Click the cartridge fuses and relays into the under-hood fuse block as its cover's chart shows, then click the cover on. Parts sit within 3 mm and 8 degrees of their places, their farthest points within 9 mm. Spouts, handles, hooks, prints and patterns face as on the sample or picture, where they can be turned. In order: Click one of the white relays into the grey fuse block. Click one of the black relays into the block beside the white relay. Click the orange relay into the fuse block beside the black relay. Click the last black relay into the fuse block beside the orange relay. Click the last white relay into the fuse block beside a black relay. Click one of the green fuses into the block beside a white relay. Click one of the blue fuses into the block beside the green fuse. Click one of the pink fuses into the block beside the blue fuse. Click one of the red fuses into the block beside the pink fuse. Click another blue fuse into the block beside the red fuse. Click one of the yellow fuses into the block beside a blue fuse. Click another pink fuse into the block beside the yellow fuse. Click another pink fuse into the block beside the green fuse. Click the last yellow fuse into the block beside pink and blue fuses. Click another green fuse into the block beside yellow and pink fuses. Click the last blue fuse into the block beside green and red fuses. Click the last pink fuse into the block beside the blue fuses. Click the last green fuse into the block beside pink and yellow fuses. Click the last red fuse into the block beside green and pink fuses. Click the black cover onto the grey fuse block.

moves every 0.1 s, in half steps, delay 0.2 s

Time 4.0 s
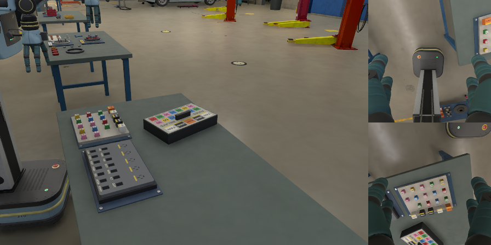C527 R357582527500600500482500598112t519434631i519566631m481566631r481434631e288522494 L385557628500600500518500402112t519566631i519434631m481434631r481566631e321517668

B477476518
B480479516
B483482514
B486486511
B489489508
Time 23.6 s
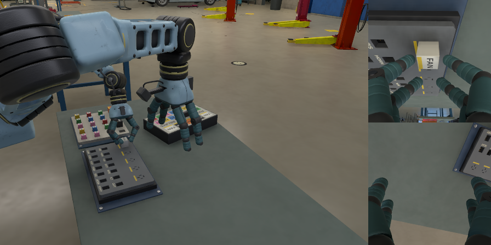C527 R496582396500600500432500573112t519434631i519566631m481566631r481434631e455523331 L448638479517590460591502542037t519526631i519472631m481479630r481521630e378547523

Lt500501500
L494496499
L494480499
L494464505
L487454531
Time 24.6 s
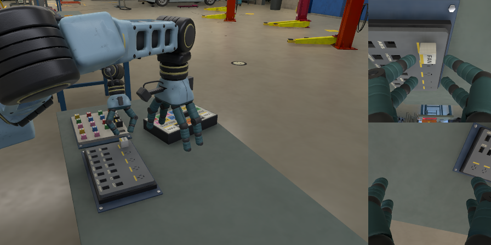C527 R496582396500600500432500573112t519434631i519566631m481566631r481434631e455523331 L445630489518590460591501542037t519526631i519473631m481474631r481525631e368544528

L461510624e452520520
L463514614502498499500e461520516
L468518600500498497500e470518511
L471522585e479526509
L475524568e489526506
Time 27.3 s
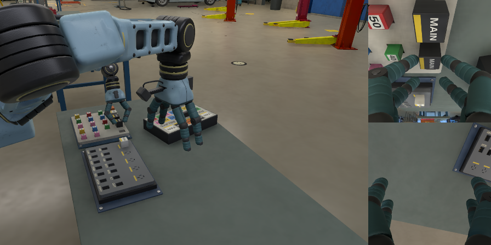C527 R495582396500600500432500573112t519434631i519566631m481566631r481434631e455522331 L433642527519589459590500543028t519522631i519478631m481478631r481522630e357555533

Lt500498500i500504499
Lt500494498i500511496m500508497r500492497
Lt500490496i500518493m500514495r500486495
Lt500489496i500518493m500514495r500486495
L499496498t500488496i500519493m500511496r500489496
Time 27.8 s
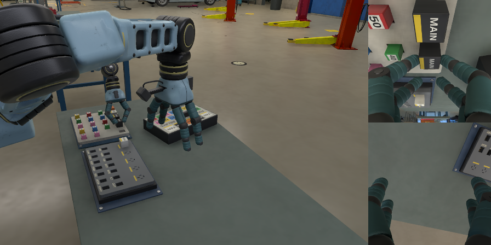C527 R495582396500600500432500573112t519434631i519566631m481566631r481434631e455522331 L433642527519589459590500543024t519520631i519480631m481484629r481515629e357555533

L499478498
L497454497
L500426490i500519493
L506406475
L516412443
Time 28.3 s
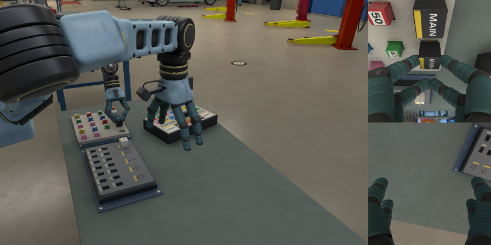C527 R495582396500600500432500573112t519434631i519566631m481566631r481434631e455522331 L433639527520589459590500543022t519519630i519481631m481494626r481506626e356554534

L527430409e515452490
L536456382e534460485
L540478368e551468480
L542492361
L542496361
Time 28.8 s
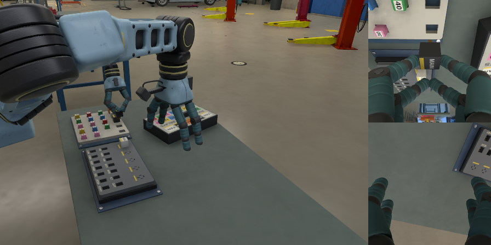C527 R495582396500600500432500573112t519434631i519566631m481566631r481434631e455522331 L438623512520589460590500543022t519519630i519481631m481494626r481506626e358543532

L542498361
L541500362
L539506369
L536514382
L529530405
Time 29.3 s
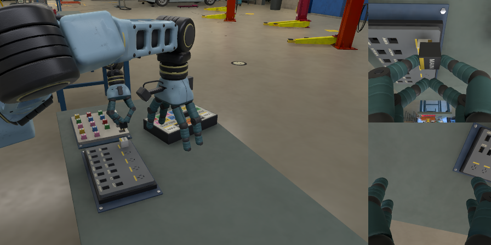C527 R495582396500600500432500573112t519434631i519566631m481566631r481434631e455522331 L448623484519590460590500543022t519519630i519481631m481494626r481506626e373539525

L521544430
L510550458
L504546479
L498532491
hold
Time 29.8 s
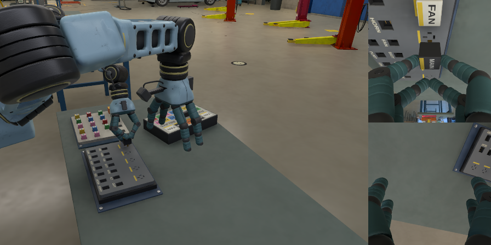C527 R496582396500600500432500573112t519434631i519566631m481566631r481434631e455522331 L453630468519589459590500543022t519519630i519481631m481494626r481506626e383543519

hold
hold
L497500500
hold
L498500501
L497504500500502500500
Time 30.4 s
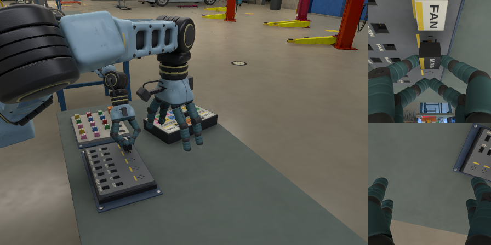C527 R496582396500600500432500573112t519434631i519566631m481566631r481434631e455522331 L453633467519589459590500543022t519519630i519481631m481494626r481506626e384544518

L496506501
L496508501
L497510500
L497510500
L497508500
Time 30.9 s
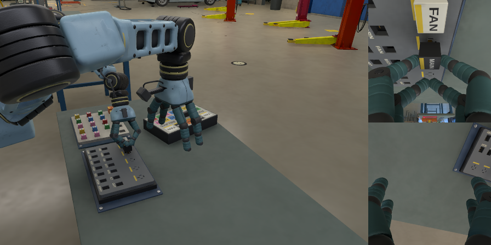C527 R496582396500600500432500573112t519434631i519566631m481566631r481434631e455522331 L453635468519589459591500542022t519519630i519481631m481494626r481506626e384545518

hold
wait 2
L498506501t500480492i500531485m500515492r500485492
L500510500t500469484i500544470m500529479r500471479
L500516500t500467481i500548464m500532474r500469474
L502522499t500467481i500548463r500468474
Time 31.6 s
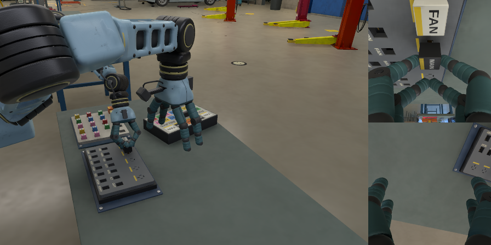C527 R495582396500600500432500573112t519434631i519566631m481566631r481434631e455522331 L453636468519589459591500542021t519519630i519481631m481494626r481505626e384546518

L502528499
L499532498m500531474
L500530500
L499522498
L499510498
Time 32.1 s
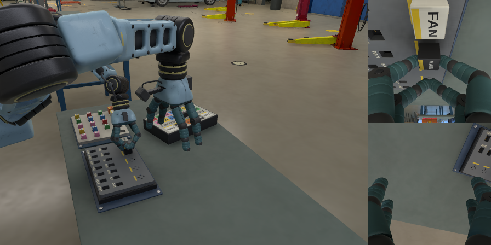C527 R495582396500600500432500573112t519434631i519566631m481566631r481434631e455522331 L453638467519589460591500542020t519518629i519481631m481495626r481504626e385547518

L498500501
L498498501
hold
hold
hold
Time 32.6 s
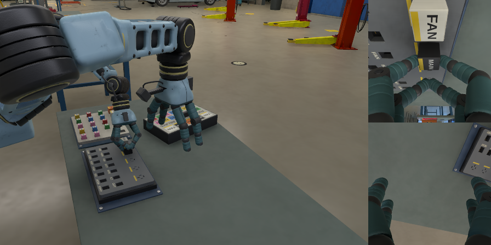C527 R496582396500600500432500573112t519434631i519566631m481566631r481434631e455523331 L453638468518590460591501542020t519518629i519481631m481495626r481505626e385547518

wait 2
Lt500482493i500529487m500518489r500482489
L497500500t500501500i500501500m500501500r500501500
Lt500502500i500498500m500498500r500502500
Lt500504500i500496500m500496500r500504500
Lt500506500i500494499m500488501r500511501
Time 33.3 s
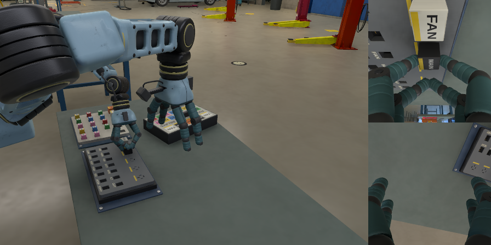C527 R495582396500600500432500573112t519434631i519566631m481566631r481434631e455522331 L453638468519589459591500542023t519519630i519479631m481494627r481506627e385547518

Lt500508501i500494500m500486503r500514503
Lt499504501i500497500m500486504r500514504
Lm500490503r500510503
Li500501500m500493502r500507502
hold
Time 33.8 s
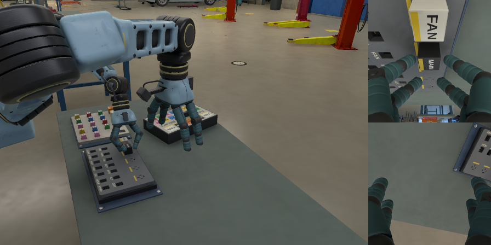C527 R495582396500600500432500573112t519434631i519566631m481566631r481434631e455522331 L453638468519589459591500542037t519527631i519473631m481478630r481522630e385547518

hold
L494498499
L494488499
L496468501
L491454520
L479452550e460474527
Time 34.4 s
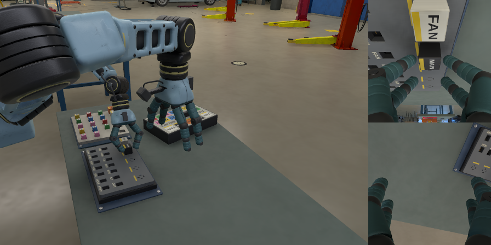C527 R496582396500600500432500573112t519434631i519566631m481566631r481434631e455522331 L453637468519589459591500542036t518526631i519474631m481475631r481525631e384546518

L465462584e440480540
L455478610
L449490625
L447498629
L447502632
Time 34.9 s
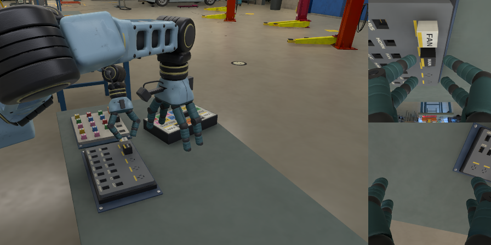C527 R495582396500600500432500573112t519434631i519566631m481566631r481434631e455522331 L448630481519589459591500542036t518526631i519474631m481475631r481525631e372543526

L445504633
L445504633
L445504633
L445504633
L447504635
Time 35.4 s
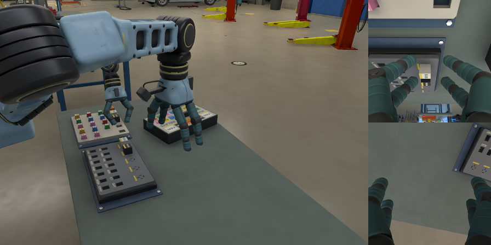C527 R496582396500600500432500573112t519434631i519566631m481566631r481434631e455523331 L437630508519589459591500542036t518526631i519474631m481475631r481525631e357547533

L447504635e468518508
L447504632e478516505
L450504630502498499500
L451508624
L455512613
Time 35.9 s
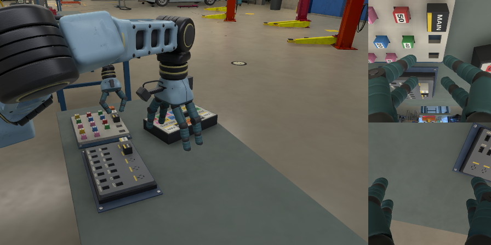C527 R495582396500600500432500573112t519434631i519566631m481566631r481434631e455522331 L427631535519589459591500542036t518526631i519474631m481475631r481525631e350551535

L459518597
L469522579
L476524563
L483520542
L489514524
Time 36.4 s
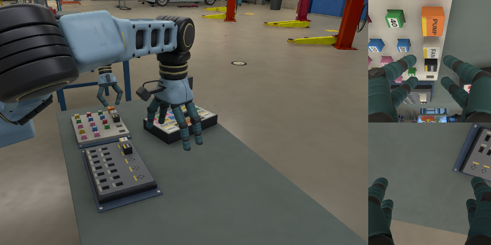C527 R495582396500600500432500573112t519434631i519566631m481566631r481434631e455522331 L418634556520589459590499543036t518526631i519474631m481475631r481525631e352557535

L495506509501500502500
hold
hold
hold
L499508498
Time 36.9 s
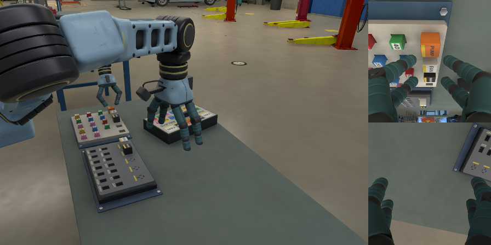C527 R495582396500600500432500573112t519434631i519566631m481566631r481434631e455522331 L417636560520589459590500543036t518526631i519474631m481475631r481525631e354559534

L497516500
L498522501
L498524501
L499520498
L499516498
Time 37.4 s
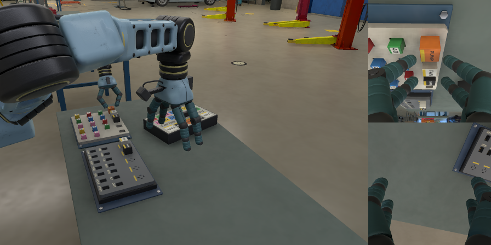C527 R495582396500600500432500573112t519434631i519566631m481566631r481434631e455522331 L417639561519589459590500543036t518526631i519474631m481475631r481525631e355561534

L499510498
hold
hold
hold
Lt500496500i500505500m500505500r500495500
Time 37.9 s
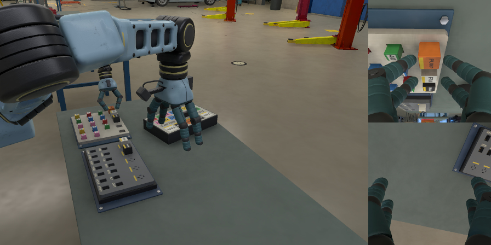C527 R495582396500600500432500573112t519434631i519566631m481566631r481434631e455522331 L417642561520589459590500543036t518526631i519474631m481475631r481525631e356563533

hold
Lt500496500
Lt500496500i500505500m500505500r500495500
Lt500496500
Lt500498500i500501500m500501500r500499500
Lt500497499i500507498m500505498r500495498
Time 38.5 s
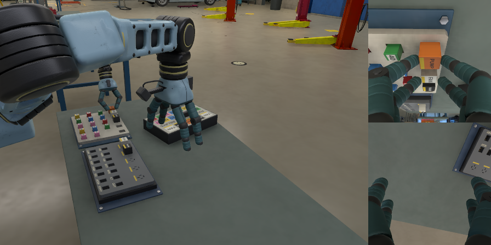C527 R495582396500600500432500573112t519434631i519566631m481566631r481434631e455522331 L417642561520589459590500543025t518521631i519479631m481481631r481519631e356563533

Lt500492497i500514495m500512495r500488495
L496496498t500489496i500519493m500516494r500484494
L496480498i500517493
L497458497t500488496i500519493m500508497r500492497
L501430492
L503412482
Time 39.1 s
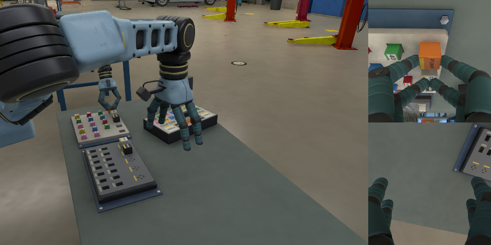C527 R495582396500600500432500573112t519434631i519566631m481566631r481434631e455522331 L417640561520589459590500543023t518520630i519481631m481494626r481506626e355561534

L515412452e468436505
L527426422
L537452393
L543474378
L545488371
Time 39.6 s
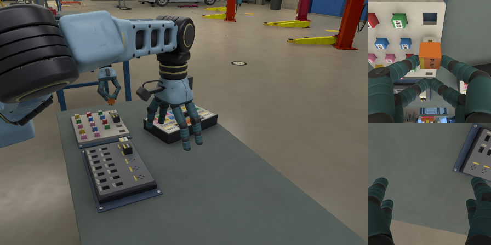C527 R495582396500600500432500573112t519434631i519566631m481566631r481434631e455523331 L420626555520589460590499543022t518520630i519481631m481494626r481506626e349552535

L547496370
L549498369
L547500367
L547500367e542480489
L546500368e550480486
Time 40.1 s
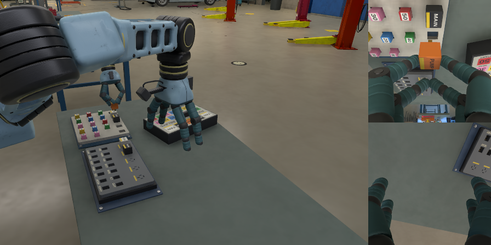C527 R495582396500600500432500573112t519434631i519566631m481566631r481434631e455523331 L430623528519590460590500543022t518520630i519481631m481494626r481506626e351545534

L547500367e559480481
L549500369
L549500369
L547498370
L546498368
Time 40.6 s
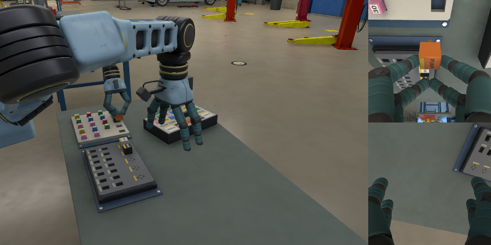C527 R495582396500600500432500573112t519434631i519566631m481566631r481434631e455523331 L441623501519590460590500543022t518520630i519481631m481494626r481506626e362541530

L546498368
L547500370
L547502373
L543508381
L537518393
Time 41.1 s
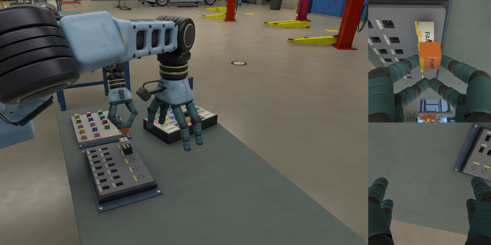C527 R496582396500600500432500573112t519434631i519566631m481566631r481434631e455523331 L450623478519589460590500543022t518520630i519481631m481494626r481506626e375539523

L528532416
L519544441
L511548466
L505544483
L501530494
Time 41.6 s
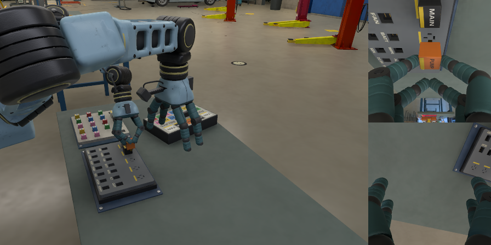C527 R496582396500600500432500573112t519434631i519566631m481566631r481434631e455523331 L458628457519589459590500543022t518520630i519481631m481494626r481506626e390542512

hold
hold
hold
hold
L497502500
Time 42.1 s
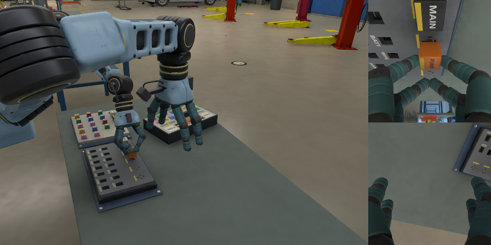C527 R495582396500600500432500573112t519434631i519566631m481566631r481434631e455523331 L459633456519589459590500543022t518520630i519481631m481494626r481506626e391545511

L497506500
L497508500
L497510500
L497510500
L497508500
L497506500
